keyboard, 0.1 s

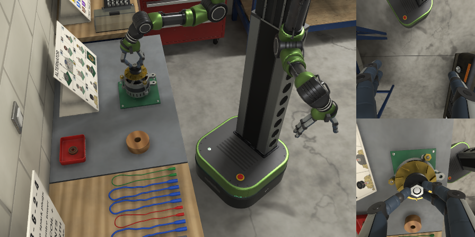R -242 1244 1407, 4 100 0, 98 -4 19, 20, tips 0 -17 145, 12 21 146, -12 19 147. L 493 1184 938, 0 100 0, 100 0 6, 126, tips 0 75 145, 12 -74 147, -12 -74 147. Base. Camera 1439, -2 76 65, 100 3 0

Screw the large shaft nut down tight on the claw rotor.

R> w1 e11 x5 thumb 0 -1 -1 index 0 -2 0 middle 0 -5 -1
